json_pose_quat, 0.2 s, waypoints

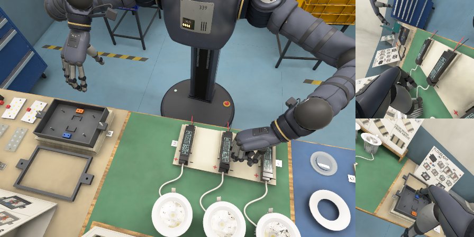R 473 -239 206, 0 0 -100, 100 0 0, 96, tips 15 -12 123, 21 106 124, 4 106 125, -13 107 122, -28 104 102. L 565 282 112, 48 3 -88, -5 100 0, 15, tips 16 -26 123, 16 -67 124, 6 -44 72, -10 -40 65, -21 -39 58. Camera 805 194 698, -46 -20 -86, -34 94 -4
{"right": {"position": [0.473, -0.239, 0.206], "rotation": [0.000, -0.708, -0.707, 0.000], "gripper": 0.096, "thumb": [0.015, -0.012, 0.123], "index": [0.021, 0.106, 0.124], "middle": [0.004, 0.106, 0.125], "ring": [-0.013, 0.107, 0.122], "little": [-0.028, 0.104, 0.102]}, "left": {"position": [0.565, 0.282, 0.112], "rotation": [0.245, -0.023, 0.969, 0.008], "gripper": 0.015, "thumb": [0.016, -0.026, 0.123], "index": [0.016, -0.067, 0.124], "middle": [0.006, -0.044, 0.072], "ring": [-0.010, -0.040, 0.065], "little": [-0.021, -0.039, 0.058]}}

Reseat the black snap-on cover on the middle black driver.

{"left": {"position": [0.569, 0.254, 0.087], "rotation": [0.246, -0.020, 0.969, 0.006], "gripper": 0.024, "thumb": [0.015, -0.019, 0.124], "index": [0.015, -0.074, 0.125], "middle": [0.006, -0.044, 0.075], "ring": [-0.010, -0.040, 0.067], "little": [-0.021, -0.039, 0.060]}}
